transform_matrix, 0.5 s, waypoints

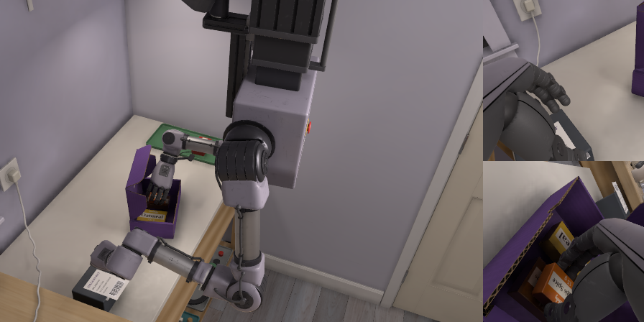R 400 -203 47, 30 6 -95, -19 98 0, 37, tips 14 20 124, 23 72 126, 5 72 125, -13 68 122, -32 66 109. L 388 204 167, -3 -39 -92, -93 35 -12, 56, tips 15 -11 125, 24 -82 126, 5 -82 125, -14 -83 122, -35 -82 110. Base. Camera -92 1099 1380, 12 -76 -64, -98 -21 7
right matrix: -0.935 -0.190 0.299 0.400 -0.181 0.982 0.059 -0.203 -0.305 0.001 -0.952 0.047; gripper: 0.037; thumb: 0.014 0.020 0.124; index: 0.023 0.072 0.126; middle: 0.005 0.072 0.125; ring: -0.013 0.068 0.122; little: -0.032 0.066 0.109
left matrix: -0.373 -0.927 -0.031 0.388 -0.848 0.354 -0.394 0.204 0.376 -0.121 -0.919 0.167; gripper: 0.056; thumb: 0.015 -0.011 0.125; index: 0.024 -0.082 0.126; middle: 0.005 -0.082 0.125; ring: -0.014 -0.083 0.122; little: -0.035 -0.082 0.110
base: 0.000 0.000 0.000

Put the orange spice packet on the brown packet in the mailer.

right matrix: -0.935 -0.190 0.300 0.400 -0.181 0.982 0.057 -0.203 -0.306 -0.001 -0.952 0.045; gripper: 0.045; thumb: 0.014 0.015 0.125; index: 0.023 0.076 0.126; middle: 0.005 0.076 0.125; ring: -0.013 0.073 0.122; little: -0.033 0.071 0.109
left matrix: -0.373 -0.927 -0.032 0.388 -0.848 0.354 -0.394 0.204 0.377 -0.120 -0.919 0.167; thumb: 0.015 -0.010 0.125
